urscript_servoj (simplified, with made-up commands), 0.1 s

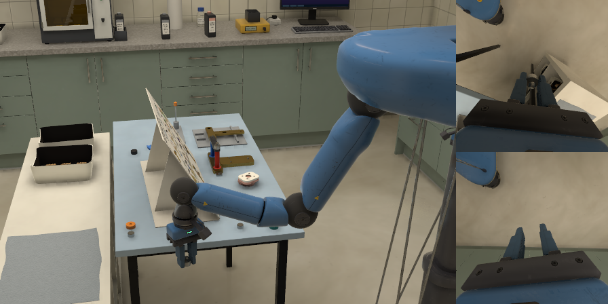R joints 10 30 76 0 -106 60, 599 -309 107, 0 0 -100, 94 34 0, 33. L joints 88 20 88 0 -108 -60, 95 684 83, 0 0 -100, -47 88 0, 24. Torso joints 789. Base. Camera -1286 633 1065, 90 -4 -42, -5 -100 0
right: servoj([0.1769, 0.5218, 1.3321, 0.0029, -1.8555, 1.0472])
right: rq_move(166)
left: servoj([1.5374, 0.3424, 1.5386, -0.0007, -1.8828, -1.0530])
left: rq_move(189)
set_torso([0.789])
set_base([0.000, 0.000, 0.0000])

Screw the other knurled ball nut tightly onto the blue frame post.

right: servoj([0.1732, 0.5204, 1.3365, 0.0009, -1.8578, 1.0502])
left: servoj([1.5378, 0.3473, 1.5281, -0.0006, -1.8793, -1.0535])
left: rq_move(254)
set_base([-0.002, -0.028, 0.0074])
